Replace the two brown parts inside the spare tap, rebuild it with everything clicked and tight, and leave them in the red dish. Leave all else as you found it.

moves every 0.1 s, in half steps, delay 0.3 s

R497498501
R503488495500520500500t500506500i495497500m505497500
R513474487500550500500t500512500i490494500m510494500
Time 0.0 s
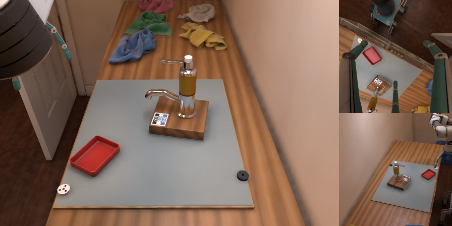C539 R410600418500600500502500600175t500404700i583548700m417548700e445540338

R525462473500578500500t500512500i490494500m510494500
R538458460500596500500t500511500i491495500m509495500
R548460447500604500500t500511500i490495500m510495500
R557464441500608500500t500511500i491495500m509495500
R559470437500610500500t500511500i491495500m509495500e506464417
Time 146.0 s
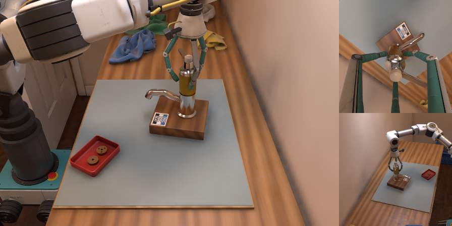C539 R514620431499600501466499594053t500467699i528517699m471517699e451552368

R498498503501350498500
R498496503501350498500
R497498501501352498500
R497498501500352500500t500499500e505516499
R497498501500352500500
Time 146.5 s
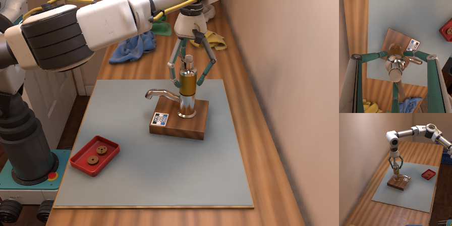C539 R514620431499600500401499513055t500466699i529517699m470517699e453557367

R496498502500350500500
R498496503501350498500
R498496503501350498500
R499496502501350498500
R498498503500352500500e506514501
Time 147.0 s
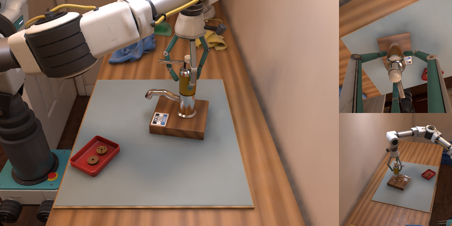C539 R514620431499600500428499431055t500465699i529517699m470517699e453559367

R497498501500352500500
R497498501500352500500
R497496501500350500500
R499498502500350500500
R498498503500350500500e503512499
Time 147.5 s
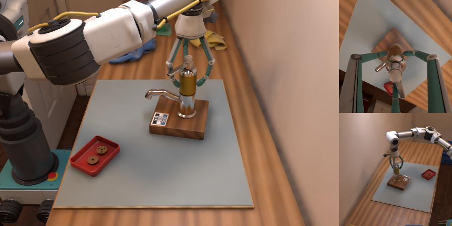C539 R514620431500600500519500402055t500465699i529517699m470517699e454562367

R498498503500350500500
R496496502500358500500
R496496502500396500500
R499498502500438500500
R499498502
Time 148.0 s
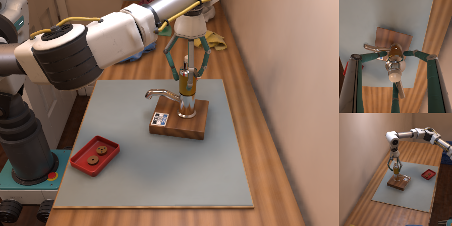C539 R514620431500600500596500472055t500465699i529517699m470517699e455564366

hold
hold
hold
R498498503500502500500t500502500i498499500m502499500
R498498503500504500500t500504500i497498500m504498500
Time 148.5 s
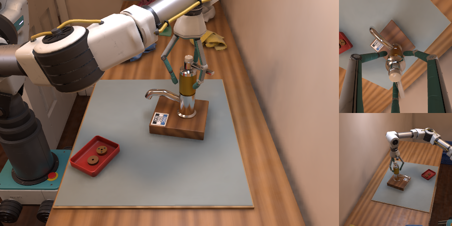C539 R514620431500600500600500508055t500465699i529517699m470517699e455565366

R498498503500506500500t500504500i497498500
R497498501500508500500t500504500i497499500m503498500
R497498501500512500500i496498500m505497499
R497498501500522500500t500508498i488493497m513492496
R499498502500546500500t500514496i480489494m520488494
R498498503500572500500t500514496m520487494
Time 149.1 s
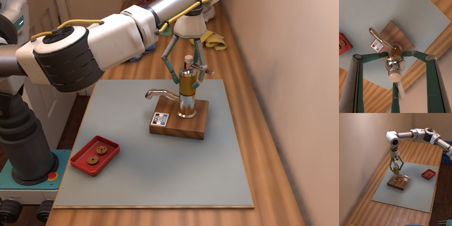C539 R514620431500600500600500506049t500469699i526515699m473516699e455565366

R496496502500600500500i480490494e499490502
R496496502500618500500
R496496502500630500500m519487494
R496496502500634500500
R496496502499636502500
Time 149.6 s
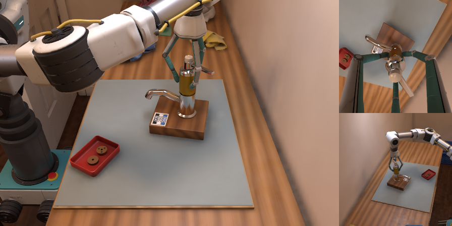C539 R514620431500600500594501465045t500471698i525514699m475515699e455564366

R496496502499636502500
R496496502499638502500e498488503
R496496502498638499500
R496496502498638499500
R496496502498636499500i480491494m518486494
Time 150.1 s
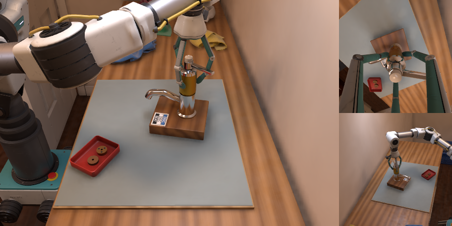C539 R514620431499600500541501409045t500472698i525514699m475516699e454563366

R496496502500636500500
R496496502500636500500e496490500
R496496502500638500500
R496496502500634500500
R498496503500620500500i478493494m517486494
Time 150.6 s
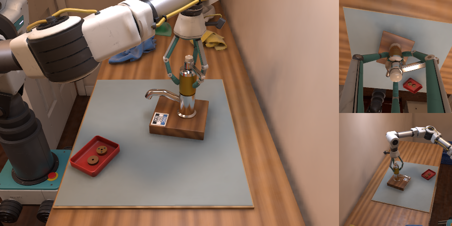C539 R514620431500600500452500412045t500471698i525514699m475515699e454560366

R499498502500604500500i477495494m515485495
R497498501499590502500i475498494
R496498502499584502500e496490502
R496496502500582500500i474503494m514480494
R497496505500580500500i474508495m512477494
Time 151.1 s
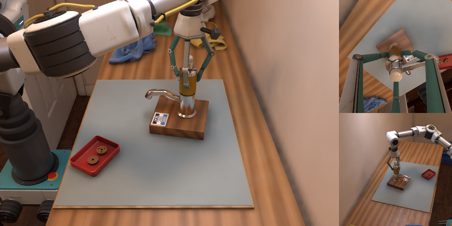C539 R514620431500600500403500477045t500471698i528510699m477516699e453558367

R497496505498580499500t500512497i477507495m509474494
R499498506500580500500t500514497i477504495m509473494
R501498503498582499500t500516496i486490495m509475494
R500498500500582500500i489483495m514486494
R498498499500582500500i485484494m516493495
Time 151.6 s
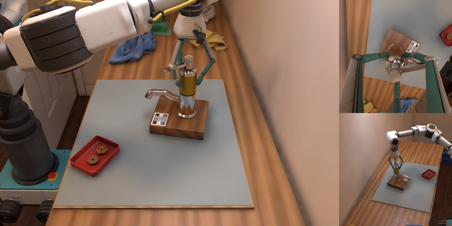C539 R514620431499600501406499534044t500469698i518521698m476515699e452555367

R496498500499576502500t500514497i481485494m517499496
R496498500500556500500
R497498501500534500500i478490494m517492496
hold
hold
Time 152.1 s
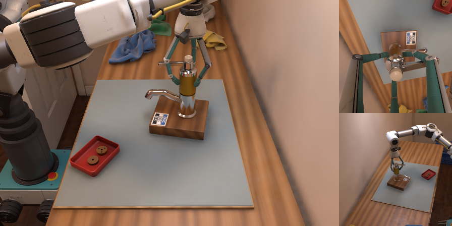C539 R514620431499600501436499577045t500471698i526513699m474511698e452554367

Ri477493494m515487495
hold
Rt500510498i482495496m512490497
R496498502t500503499i494498499m504497499
R496496502t500499500i501500500m500501500
Rt500499500i501501500m499501500
R496492502498498499500t500499500i502501500m499501500
R496478502498478499500t500498500i502501500m498501500
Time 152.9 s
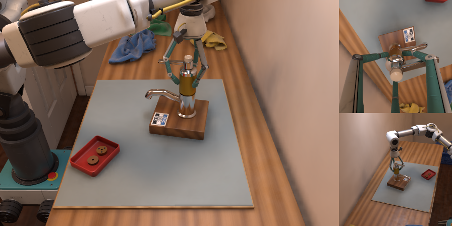C539 R514620431500600501443499582047t500469698i528513699m474514699e451554367

R496462502498454499500t500494500i505503500m494503500e500492507
R499446502500420500500t500488501i509507500m489506500e501490510
R499438502500398500500t500491501e500486512
R499434502500394500500t500495501i504505501
R499430502500406500500
R496420502500434500500
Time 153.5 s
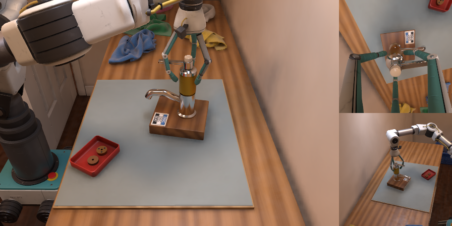C539 R514615431500600500424500565068t500459699i535519699m465520699e451552368

R495410501500462500500
R486404496
R471408487
R440424471
R415442456
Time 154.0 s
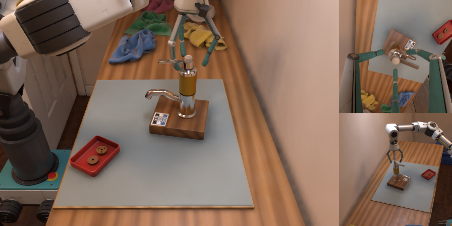C539 R514600431499600500402499520074t500456700i538522700m462521699e450547371

R396464444e437490418
R392478442e427486416
R407488453e433488429
R427494466e446492446
R456496480
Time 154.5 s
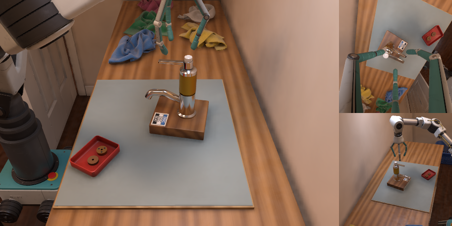C539 R501588423500600500402500519074t500456700i538522700m462521699e441543361

hold
hold
hold
hold
hold
